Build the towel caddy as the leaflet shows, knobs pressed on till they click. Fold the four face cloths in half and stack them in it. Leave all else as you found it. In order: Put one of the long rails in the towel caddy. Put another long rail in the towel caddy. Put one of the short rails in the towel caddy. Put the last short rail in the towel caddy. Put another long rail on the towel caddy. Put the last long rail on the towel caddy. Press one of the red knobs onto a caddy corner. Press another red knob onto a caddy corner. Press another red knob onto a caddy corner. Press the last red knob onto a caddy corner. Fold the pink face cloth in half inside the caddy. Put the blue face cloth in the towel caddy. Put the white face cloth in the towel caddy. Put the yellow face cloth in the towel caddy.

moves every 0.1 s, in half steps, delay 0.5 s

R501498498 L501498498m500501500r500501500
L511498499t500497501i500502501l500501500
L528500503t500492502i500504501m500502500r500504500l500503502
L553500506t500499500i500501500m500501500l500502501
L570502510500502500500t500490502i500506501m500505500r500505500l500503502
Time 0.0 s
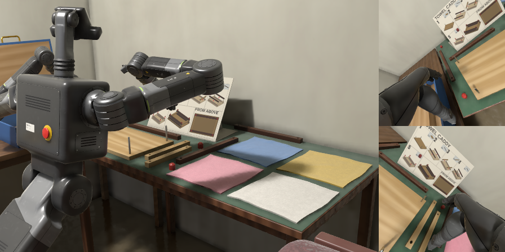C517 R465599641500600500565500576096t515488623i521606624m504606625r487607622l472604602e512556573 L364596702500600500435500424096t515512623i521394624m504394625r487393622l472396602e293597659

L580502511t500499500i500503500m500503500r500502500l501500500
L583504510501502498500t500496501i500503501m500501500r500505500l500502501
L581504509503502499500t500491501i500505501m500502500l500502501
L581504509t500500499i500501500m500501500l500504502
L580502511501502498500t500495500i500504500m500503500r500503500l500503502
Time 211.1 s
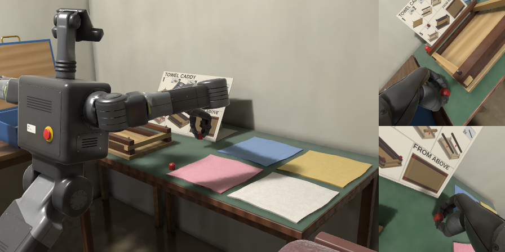C517 R506630658500600500583500556014t516532624i524563625m505560624r490542556l478541551e515569570 L368631704500600500412500452014t515469624i524440626m505440625r490458556l478459551e284567650

R463464509500498500500 L511456480500520500500
R455476511500496500500 L518472470500522500500
R451486514500496500500t501526489r500501499 L523488461500522500500
R449492515500496500500 L529496457500524500500
R449496515500496500500 L527498456500522500500
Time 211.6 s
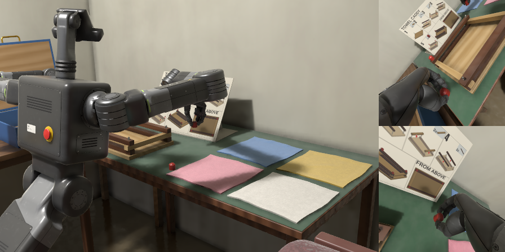C517 R500618659500600500583500556014t516532624i524563625m505560624r490542556l478541551e514563572 L368618703500600500407500463013t515468624i525440626m505440625r489457556l478459551e283568650

R449498515500494500500 L526506458500522500500
R449496515 L522512463500518500500
R447496514500496500500 L514518475498512499500
R449498515500494500500 L506516489
R453508514 L501510496
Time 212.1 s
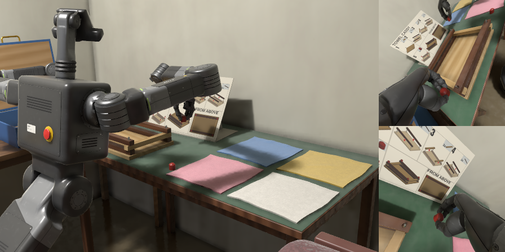C517 R488613663500600500581500559014t515533624i524563625m505560625r490543556l478541551e510559579 L374614695500600500402500482013t515468624i525440626m504440625r489457556l478459551e284568651

R461518511500496500500
R475522505
R492518499 Lt502472489i496517493m501514493
R501510496
hold
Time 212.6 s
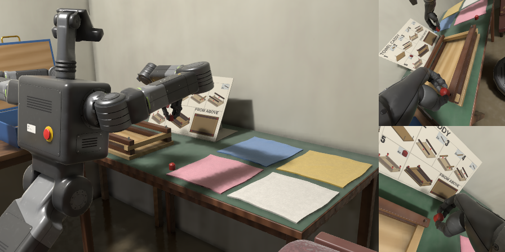C517 R475613668500600500578500562014t515533624i524563625m505560625r490543556l478541551e504559588 L378618689500600499400500493013t515468624i525440626m504440625r489457556l478459551e286569653

R501498498
L499498497
hold
hold
hold
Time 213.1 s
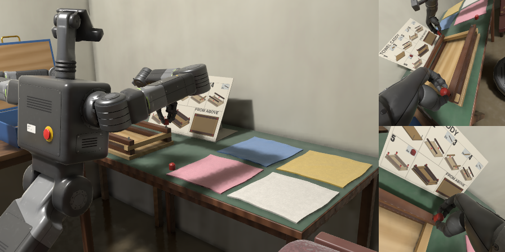C517 R471618669500600500577500563014t515533624i524563625m505560625r490543556l478541551e501561591 L378618689500600499400500493013t515469624i525441625m506440625r489457556l478459551e286569653

L499500497
Rt501526489i498483493m501489495 L498500499t505471488
L498500499
hold
L501500498
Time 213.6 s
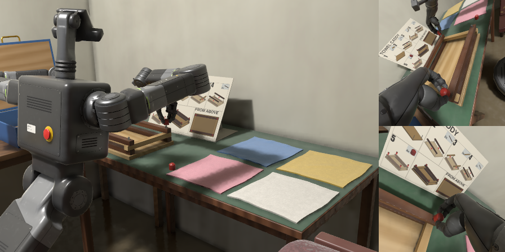C517 R471618669500600500577500563014t515533624i524563625m505560625r490543556l478541551e501561591 L377618689500600500400500493014t514469624i525441625m506440625r489457556l478459551e286569653

L501502498
L501504496
L499504496502500501500
Rt505527489i496485494 L499506497
L499506497
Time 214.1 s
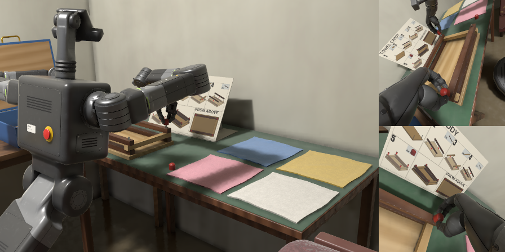C517 R471618669500600500577500563014t513532624i525562625m507561625r490543556l478541551e501561591 L377618690500600500400500493014t515469624i525441625m506440625r489457556l478459551e285569653

L501496498
hold
hold
L499496497
hold
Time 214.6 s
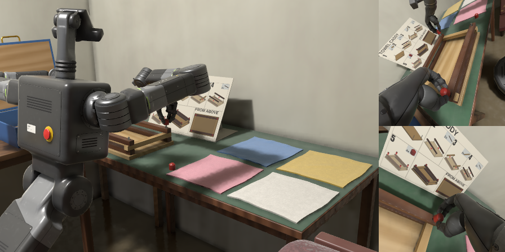C517 R471618669500600500577500563014t513532624i525562625m507561625r490543556l478541551e501561591 L377620689500600500400500493014t515469624i525440625m506440625r489457556l478459551e285568653

Rt506527489
hold
L501496498
L503498499
L503500499t505471488i495518492
L501504496
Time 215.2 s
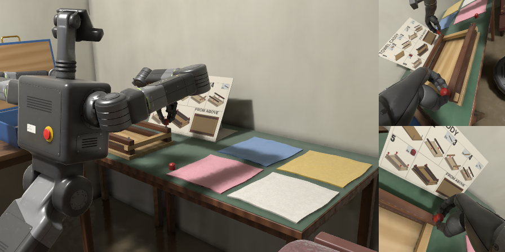C517 R471618669500600500577500563014t514532624i524562625m507561625r490543556l478541551e501561591 L377620689500600500400500493014t515469624i525440625m506440625r489457556l478459551e285568653

L501504496
L501504496
hold
hold
hold
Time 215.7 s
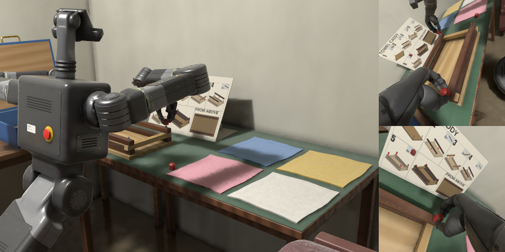C517 R471618669500600500577500563015t516532624i524562625m507560625r490543556l478541551e501561591 L378620689500600500400500493014t515469624i525440625m506440625r489457556l478459551e286569653

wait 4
L501498498
L501504498
L501510498
L501512496
L501518496t503470488i496517493m500513494
L501522498
L501524498i497514495
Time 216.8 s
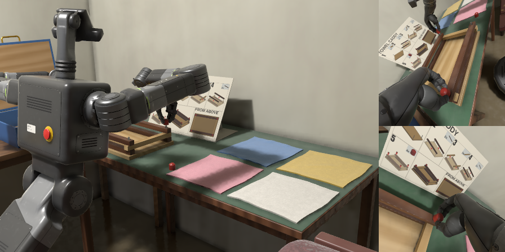C517 R471618669500600500577500563015t516532624i524562625m507560625r490543556l478541551e501561591 L378621689500600500400500493014t516469624i525440625m506440625r489457556l478459551e286569653

L501524498
L501526498
L501528496
hold
L501526496
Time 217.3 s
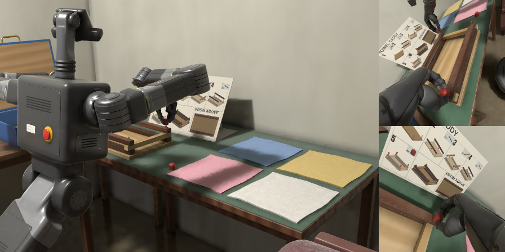C517 R470618669501600500577500563015t516532624i524562625m507560625r490543556l478541551e501561591 L378622689501600501400501492014t515470624i525441625m506441624r489457556l478459551e286568654

L499522496
L501524496
L501526496
L501528496
hold
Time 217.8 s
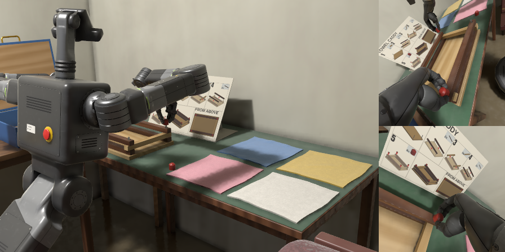C517 R470618669501600500577500563015t516532624i524562625m507560625r490543556l478541551e501561591 L378624690501600501400501492013t515470624i525441625m506441624r489457556l478459551e286568654

L501530496
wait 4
L499518496
L499508496
L501500496
L501492496
L501488496
L501484496
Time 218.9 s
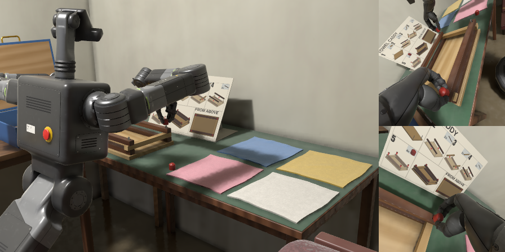C517 R470618669501600500577500563015t516532624i524562625m507560625r490543556l478541551e501561591 L378624690501600502400501492013t515470624i525442625m506442624r489457556l478459551e286568654

hold
hold
hold
Lt503471488i496515494m499514493
hold
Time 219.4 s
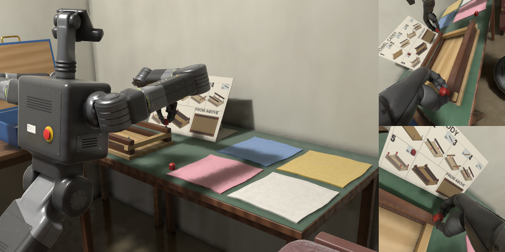C517 R471618669500600500577500563015t516532624i524562625m507560625r490543556l478541551e501561591 L378623690500600500400500493013t516469624i525441625m506441625r489457556l478459551e286568654

L501492498500500500500
hold
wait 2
L501496496
L501498496
L501500496
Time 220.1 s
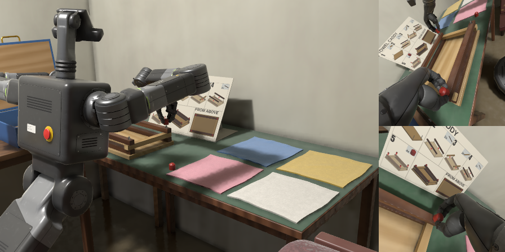C517 R471618669500600500577500563015t516532624i524562625m507560625r490543556l478541551e501561591 L378622689500600500400500493013t515469624i525440625m506441625r489457556l478459551e286568653

L501498496
L501498496
L501498496
L501500496
hold
Ri497483494m499490496
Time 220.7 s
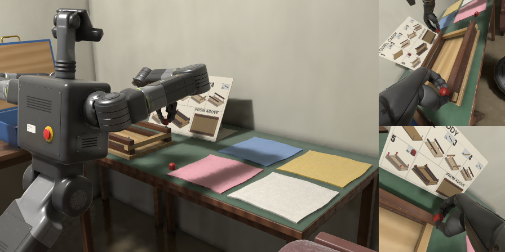C517 R471618669501600500577500563015t516532624i524562625m507560625r490543556l478541551e501561591 L378623689500600500400500493013t515469624i525441625m506441625r489457556l478459551e286568653

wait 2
Lt501485496i498507498m500507497
Lt500499500i500501500m500501500
Lt500501500i500499500m500499500
Lt500501500i500498500m500498500
Lt500501499i500497500m500497500
